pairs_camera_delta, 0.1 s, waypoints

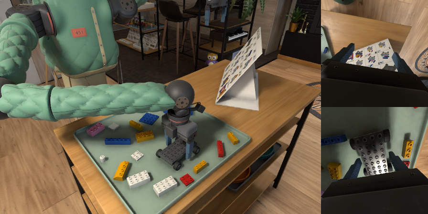R 61 139 729, 4 83 55, 70 37 -61, 80. L 291 -457 1140, 3 83 55, 82 -34 47, 110. Base. Camera 558, -3 -83 -55

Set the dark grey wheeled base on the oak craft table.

R: position x=+0 y=+0 z=+0 rotation rx=+0.2 ry=-0.4 rz=-0.2 grip=-50 | L: position x=+0 y=+0 z=+0 rotation rx=+0.0 ry=+0.1 rz=-0.1 | base forward=+0 left=+0 turn_left=+0.0
